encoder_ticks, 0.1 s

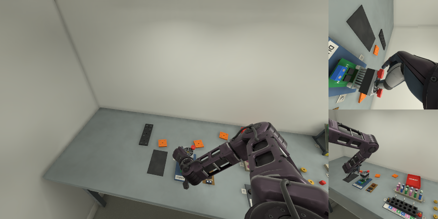R joints 60 54 -121 107 -19 -69 67, 444 -283 106, 37 -63 -68, 86 50 1, 23, tips 12 15 104, 13 64 105, 5 37 62, -8 34 56, -18 33 50. Torso joints 880. Base. Camera 128 -37 759, 69 -30 -66, -41 -91 0
2726,2662,673,3269,1834,1261,2807,23,12,15,104,13,64,105,5,37,62,-8,34,56,-18,33,50,880,0,0,2048

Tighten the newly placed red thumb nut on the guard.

2696,2741,659,3224,1520,1465,2814,23,13,14,104,12,63,105,5,37,62,-8,34,56,-18,33,49,880,0,0,2048
